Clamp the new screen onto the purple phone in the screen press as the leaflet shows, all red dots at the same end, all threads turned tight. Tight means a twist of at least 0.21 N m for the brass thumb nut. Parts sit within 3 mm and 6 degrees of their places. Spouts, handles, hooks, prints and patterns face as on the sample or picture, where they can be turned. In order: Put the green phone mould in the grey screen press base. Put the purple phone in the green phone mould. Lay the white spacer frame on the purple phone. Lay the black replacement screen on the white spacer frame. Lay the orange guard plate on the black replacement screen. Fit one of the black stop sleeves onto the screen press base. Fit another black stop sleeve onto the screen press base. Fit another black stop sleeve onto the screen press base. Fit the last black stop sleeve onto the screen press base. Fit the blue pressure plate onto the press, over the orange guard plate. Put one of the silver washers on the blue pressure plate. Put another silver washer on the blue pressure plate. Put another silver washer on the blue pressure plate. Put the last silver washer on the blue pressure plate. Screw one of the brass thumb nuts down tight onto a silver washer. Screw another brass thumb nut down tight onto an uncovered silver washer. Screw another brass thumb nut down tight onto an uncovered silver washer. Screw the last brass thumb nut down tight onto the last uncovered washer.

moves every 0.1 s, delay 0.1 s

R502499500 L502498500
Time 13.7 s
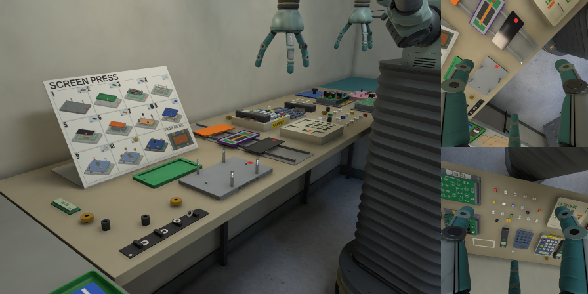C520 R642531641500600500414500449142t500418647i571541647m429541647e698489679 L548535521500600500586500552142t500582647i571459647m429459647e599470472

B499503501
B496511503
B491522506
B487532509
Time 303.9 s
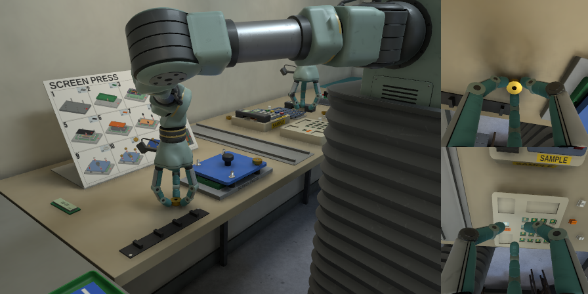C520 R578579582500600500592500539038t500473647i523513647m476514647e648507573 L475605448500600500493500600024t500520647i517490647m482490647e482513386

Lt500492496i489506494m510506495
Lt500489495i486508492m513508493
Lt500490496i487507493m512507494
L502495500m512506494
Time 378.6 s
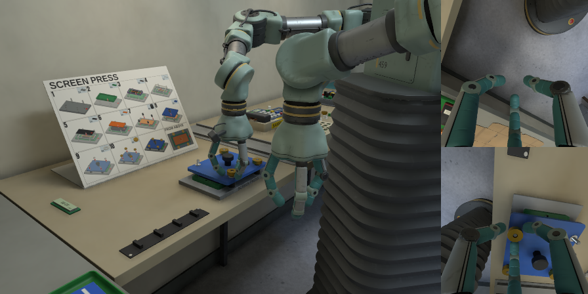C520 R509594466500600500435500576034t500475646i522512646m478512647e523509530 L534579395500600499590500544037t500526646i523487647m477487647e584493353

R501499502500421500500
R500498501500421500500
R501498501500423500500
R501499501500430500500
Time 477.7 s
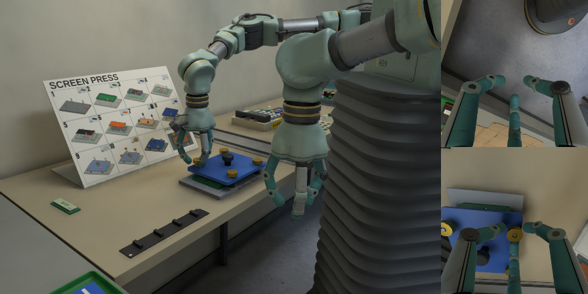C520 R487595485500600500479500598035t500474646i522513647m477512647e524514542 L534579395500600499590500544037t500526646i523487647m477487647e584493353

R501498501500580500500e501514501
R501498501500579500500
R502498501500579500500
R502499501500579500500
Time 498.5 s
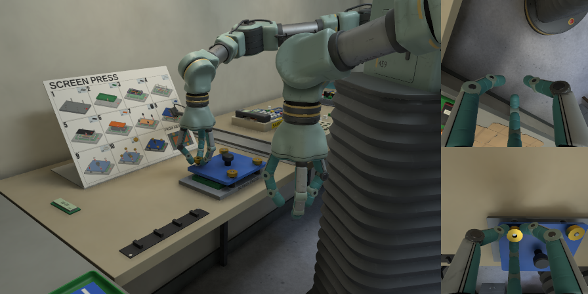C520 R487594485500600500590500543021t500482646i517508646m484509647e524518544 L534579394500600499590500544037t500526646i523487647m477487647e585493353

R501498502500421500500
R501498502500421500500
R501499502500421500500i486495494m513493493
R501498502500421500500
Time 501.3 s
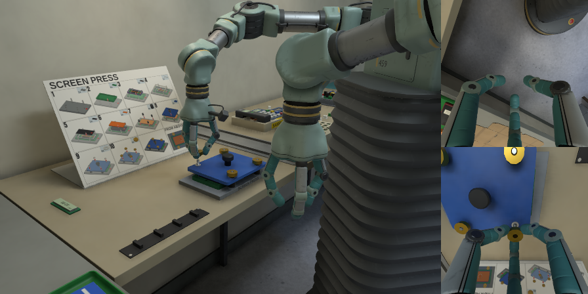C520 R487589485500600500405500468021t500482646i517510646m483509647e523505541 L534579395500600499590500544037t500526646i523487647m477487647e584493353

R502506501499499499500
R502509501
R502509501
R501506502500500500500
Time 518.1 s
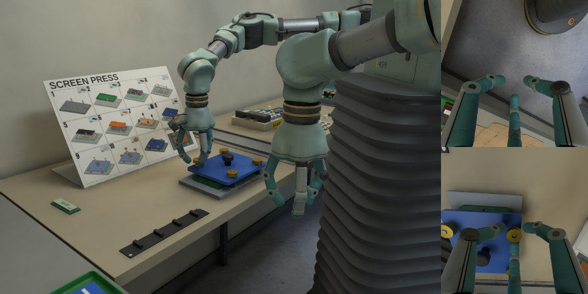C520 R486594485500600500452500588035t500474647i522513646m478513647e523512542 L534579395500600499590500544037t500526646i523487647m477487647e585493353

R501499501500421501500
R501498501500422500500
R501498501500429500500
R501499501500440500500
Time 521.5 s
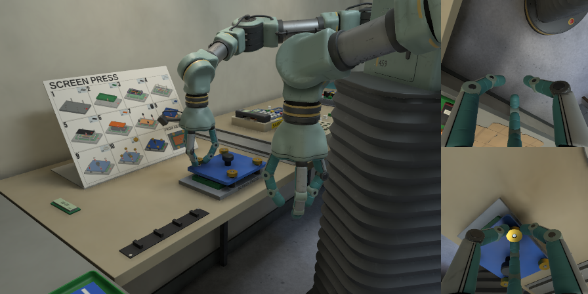C520 R486594485500600500553500585021t500482646i516510646m484510646e524516543 L534579395500600499590500544037t500526646i523487647m477487647e584493353

R501498501500579500500
R501498501500579500500
R500498501500579501500
R500498501500579500500
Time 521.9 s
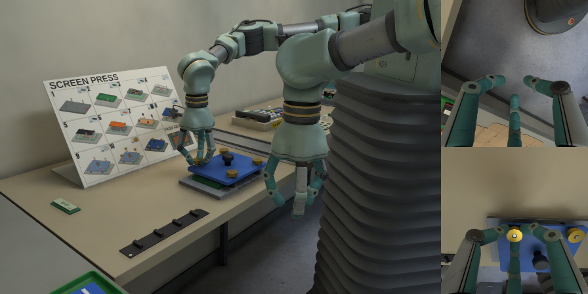C520 R486594485500600500597500526021t500482646i517510646m484510646e524519543 L534579395500600499590500544037t500526646i523487647m477487647e584493353

R500498501500579500500
R500498501500580500500e503517499
R501498501500580500500
R501498501500580500500
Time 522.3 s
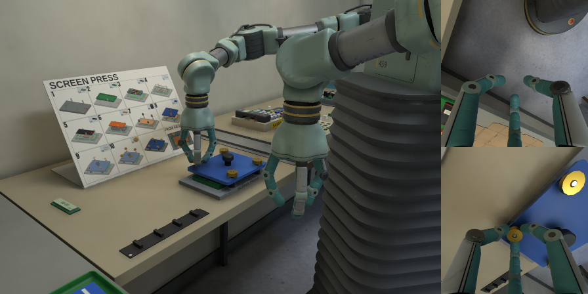C520 R486594485500600500577500436021t500482646i517510646m484510646e525524544 L534579395500600499590500544037t500526646i523487647m477487647e584493353

R501498501500579500500
R500498501500579500500
R501498501500578500500
R501498501500571501500i486493493m511490493
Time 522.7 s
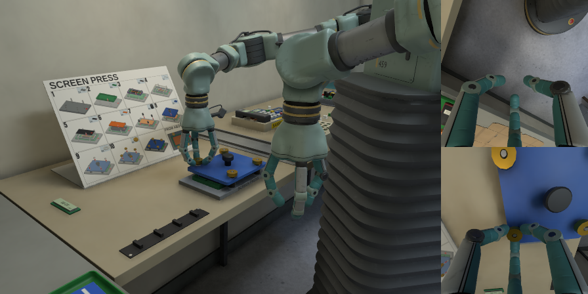C520 R486594485500600500501500400021t500481646i517510646m485510646e526529544 L534579395500600499590500544037t500526646i523487647m477487647e584493353

R501498501500560501500
R501498501500541501500
hold
R501498501499509500500t500508497i490495496m507492496
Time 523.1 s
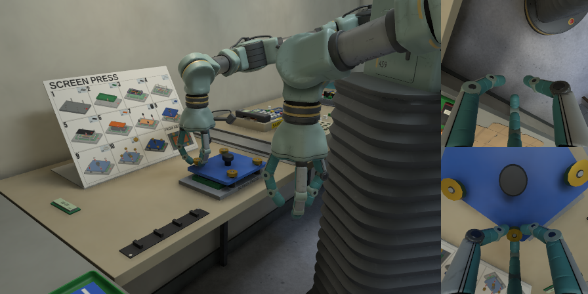C520 R486595485500600500446500416021t500481646i517510646m485509646e526531544 L534579395500600499590500544037t500526646i523487647m477487647e584493353

hold
hold
hold
R501499502500498500500t500504498i495498498m504496498
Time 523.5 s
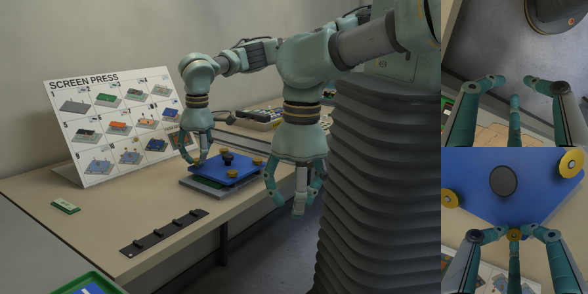C520 R486594485500600500440500420022t500481647i517510646m484509646e526532544 L534579395500600499590500544037t500526646i523487647m477487647e584493353

R501499502500494500500t500501500i501500500m501500500
R501498502500481500500t500499500i501501500m499501500
R501499501500466500500t500497500i502501500m498501500
R501499501500449500500t500496500i503501500m497502500
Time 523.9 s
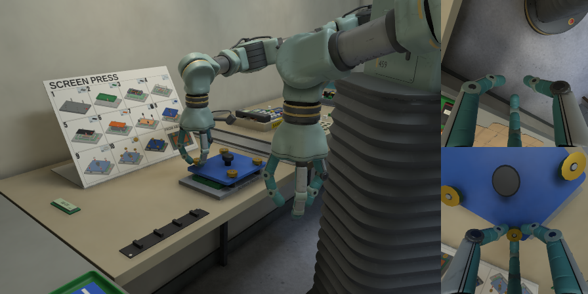C520 R486594485500600500448500414025t500479647i518511647m483510647e526531544 L534579395500600499590500544037t500526646i523487647m477487647e584493353

R501499501500436501500t500495500i504502500m496503500
R501499501500427500500
R501498501500423500500i502501500
R501498501500422500500
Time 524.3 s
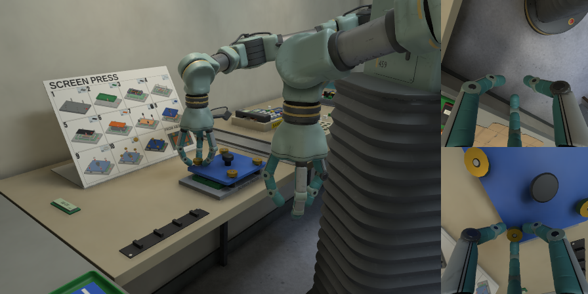C520 R486595485500600500514500401034t500474647i522513647m479512647e525526544 L534579395500600499590500544037t500526646i523487647m477487647e584493353

R501498501500422501500m499500500
R501499501500422501500
R501499501500421501500
R501499501500421500500
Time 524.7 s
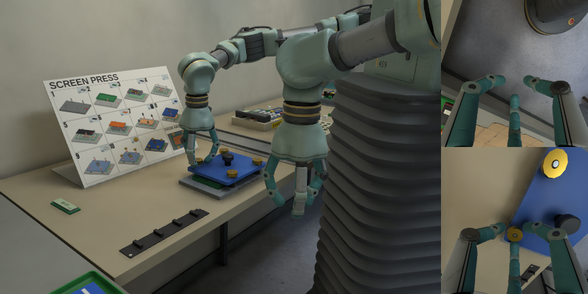C520 R486594485500600500577500436035t500474647i522513647m478513647e525523544 L534579395500600499590500544037t500526646i523487647m477487647e584493353

R501498501500421500500
R501498501500422500500
R501498501500422500500
R502499501500422501500
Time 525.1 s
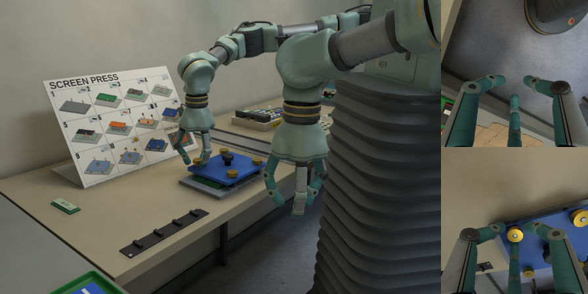C520 R486594485500600500599500516035t500474647i522513647m478513647e524519543 L534579395500600499590500544037t500526646i523487647m477487647e584493353

R502499501500421501500
R501498502500421501500
R501498501500421500500
R501498501500421500500
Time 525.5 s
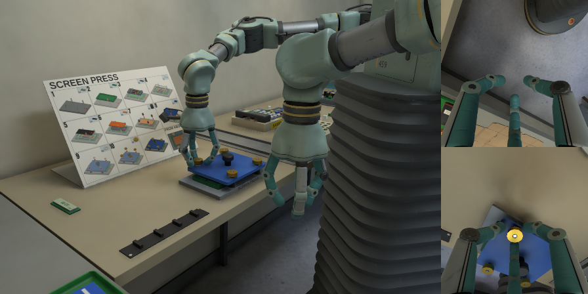C520 R486595485500600500554501584035t500474647i522513647m478513647e524515543 L534579395500600499590500544037t500526646i523487647m477487647e584493353

R501499501500421500500
R501499502500421501500
R501499502500422501500
R501498501500422501500
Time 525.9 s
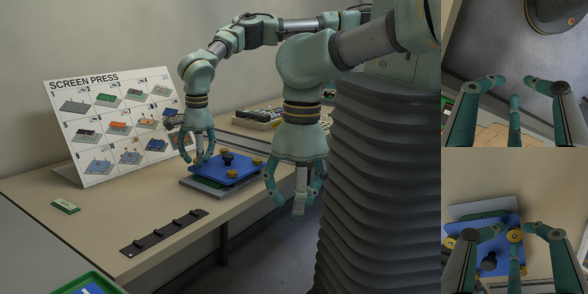C520 R486595485500600500472500596035t500474647i522513647m478513647e523513542 L534579395500600499590500544037t500526646i523487647m477487647e584493353

R502499501501422500500
R501499501501421500500
R501499501500422500500
R501498501500429500500
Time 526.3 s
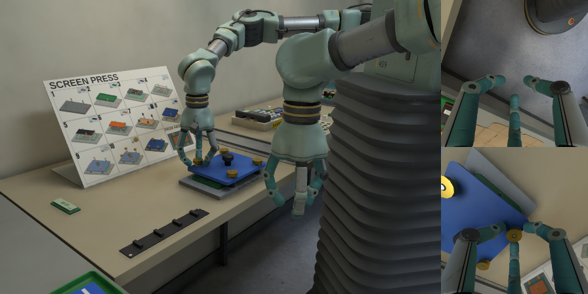C520 R486595485500600500409500542035t500474647i522513647m478513647e523510541 L534579395500600499590500544037t500526646i523487647m477487647e584493353

R501498501500440500500
R501498501500460500500
R502499501500478500500
hold
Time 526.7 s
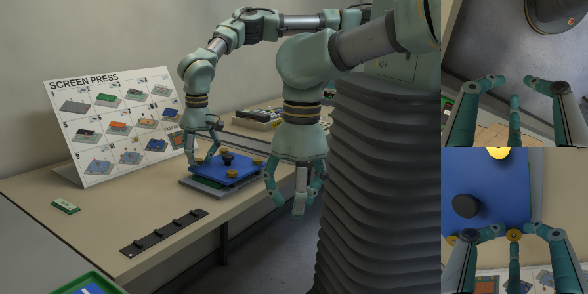C520 R486594485500600500404500472035t500474647i522513647m478513647e523509540 L534579395500600499590500544037t500526646i523487647m477487647e584493353

hold
hold
hold
Rt500506500i496498500m504498500
Ri496497500m505498500
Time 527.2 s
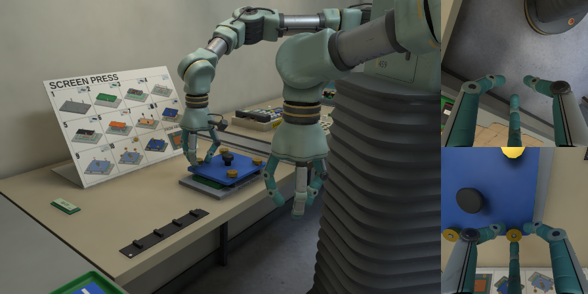C520 R486594485500600500405500468035t500474647i522513647m478513647e523509540 L534579395500600499590500544037t500526646i523487647m477487647e584493353

Rt500506500i496497500m505497500
Rt500506500i495497500m505497500
Rt500501499i495498500m505497500
Ri495497500m500500499
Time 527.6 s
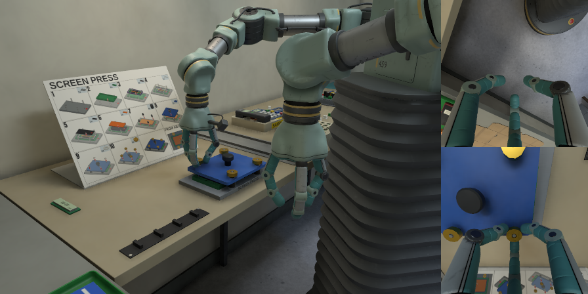C520 R486594485500600500405500468024t500480648i517510647m483510647e523508540 L534579395500600499590500544037t500526646i523487647m477487647e584493353

Rt500507497i495497497m506496497
Rt500512495i490495494m511494494
R501499502500502500500t500512496
R500498502500515500500
R500498502500532500500m511493495
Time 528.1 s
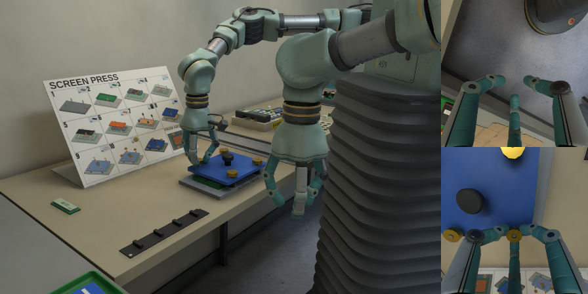C520 R487595485500600500404500471021t500481647i516509646m484510647e523509540 L534579395500600499590500544037t500526646i523487647m477487647e584493353

R500498501500551500500i489494495m512492494e501508500
R500498501500565500500t500512495i487494493m512491493
R500498501500573500500i485494493m513490493
R501498501500577501500
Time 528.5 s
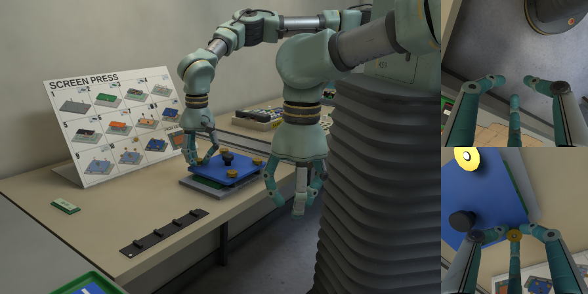C520 R486595485500600500402500521021t500481647i517508646m484510646e523510540 L534579395500600499590500544037t500526646i523487647m477487647e584493353

R501498501500579501500t500513494
R501498501499579501500
R501498502499579500500
R501499502499579500500
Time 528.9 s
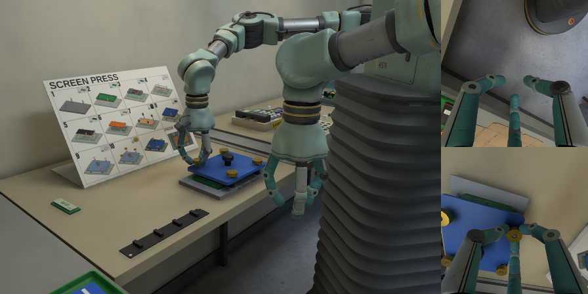C520 R486595485500600500451500587021t500481647i516508646m484510647e523512541 L534579395500600499590500544037t500526646i523487647m477487647e585493353

R501499501500580500500
R501498501500580500500
R501498501500580500500e501514500
R501498501499579500500
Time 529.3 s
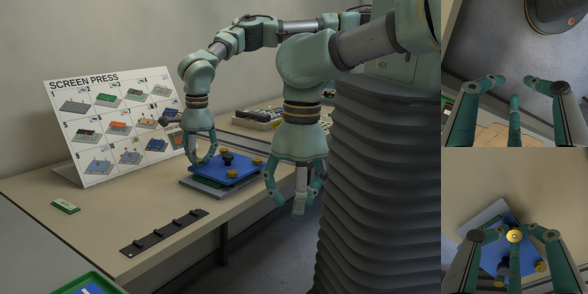C520 R486595485500600500544500590021t500482647i516509646m484510647e524515542 L534579395500600499590500544037t500526646i523487647m477487647e585493353

R501499501499579500500t500512495i486494493m513489492
R501499501500579500500
R501498501500579500500
R501498501500579500500
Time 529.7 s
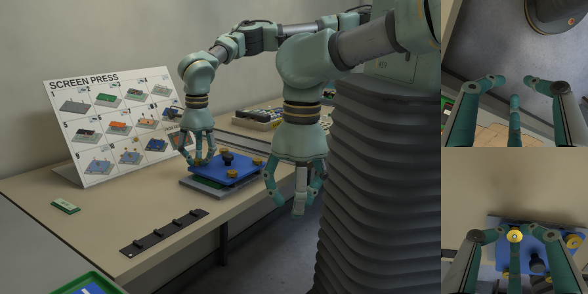C520 R486595485500600500593500536021t500482647i516509646m484510647e524518543 L534579395500600499590500544037t500526646i523487647m477487647e585493353

R501498501500579500500
R501498500500579500500
R501498500499580500500
R501498500499580500500
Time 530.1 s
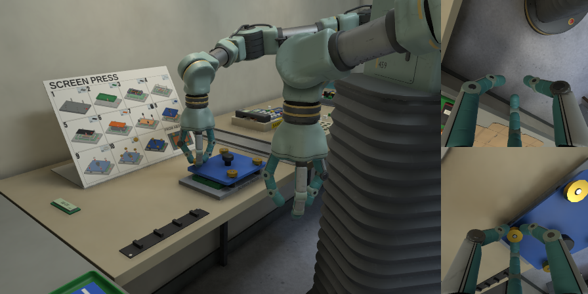C520 R486595485500600500589500453021t500482647i516509646m484510647e524522544 L534579395500600499590500544037t500526646i523487647m477487647e585493353

R501498500499579500500
R500499500500579500500
R500498500500579500500
R500498500500578500500
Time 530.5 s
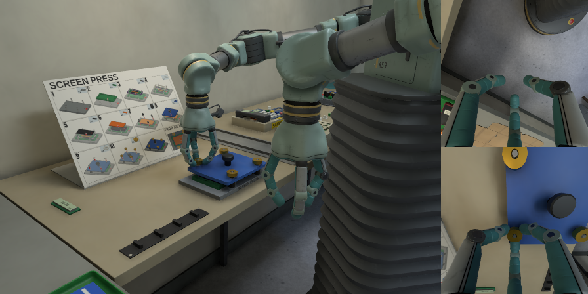C520 R486595485500600500523500403021t500482647i516509646m484510647e525526544 L534579395500600499590500544037t500526646i523487647m477487647e585493353

R500498501500571500500
R500498501500560500500i485495492m513488492
R500498501500541500500
hold
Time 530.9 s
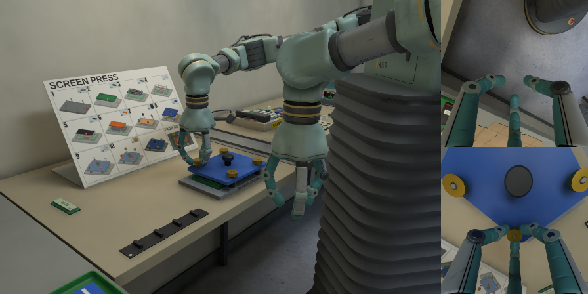C520 R487595485500600500451500413021t500482647i516509646m484510647e526530544 L534579395500600499590500544037t500526646i523487647m477487647e585493353

hold
R500498501499503501500
hold
hold
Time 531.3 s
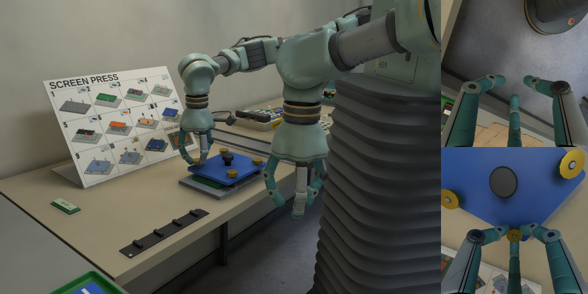C520 R487595485500600500439500420021t500482647i516509646m484509647e526531544 L534579395500600499590500544037t500526646i523487647m477487647e585493353

hold
R500498501500498500500t500509496i489496495m510492494
R500498501500493500500t500503499i496499499m504497499
R500498501500480500500t500499500i501500500m499500500
R500498501500465501500t500498500i502501500m498501500
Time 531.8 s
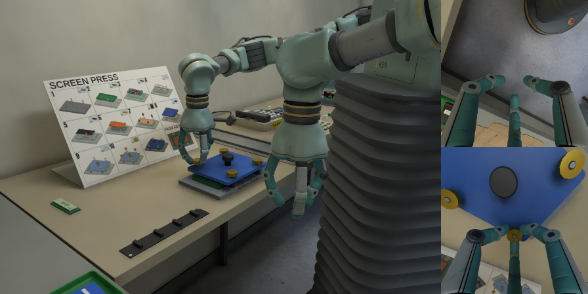C520 R487595485500600500440500420022t500481647i516509646m483510647e526531544 L534579395500600499590500544037t500526646i523487647m477487647e585493353

R500499501500448501500t500498499i503502499m497502499
R500499501500435501500t500497499i503502499m497503499
R501499501500427500500t500495499i505503500m496503500
R502499502500423500500t500496500i503502501
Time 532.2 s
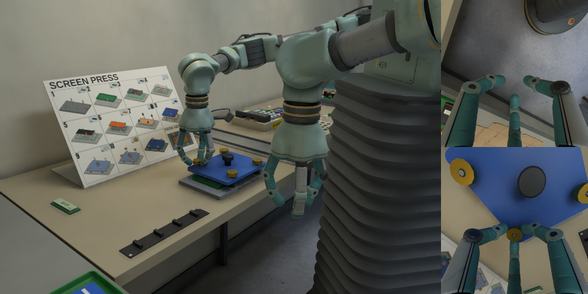C520 R486595485499600500493500400030t500477647i520511646m480512646e525527544 L534579395500600499590500544037t500526646i523487647m477487647e585493353

R501498502500422500500t500498500
R501498502500421500500m499500500
R501498501500421500500
R502499501500421500500
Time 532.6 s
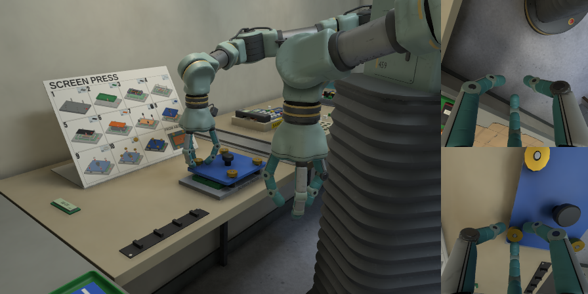C520 R486595485500600500570500428035t500474647i522513647m478513646e524522544 L534579395500600499590500544037t500526646i523487647m477487647e585493353

R501499501500422501500
R501499501500422501500
R501498501500422501500
R501498501500421500500
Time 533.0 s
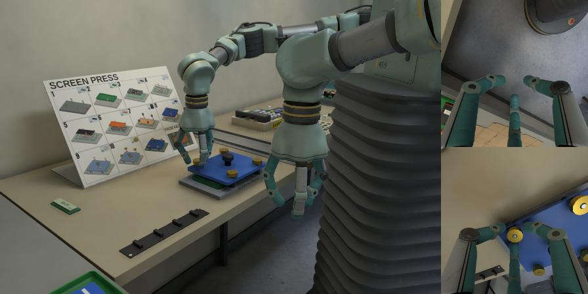C520 R486595485500600500600500494035t500474647i522513647m478513646e524519544 L534579395500600499590500544037t500526646i523487647m477487647e585493353

R501499501500421500500
R501498501500421500500
R502499501500421501500
R502498501500421501500
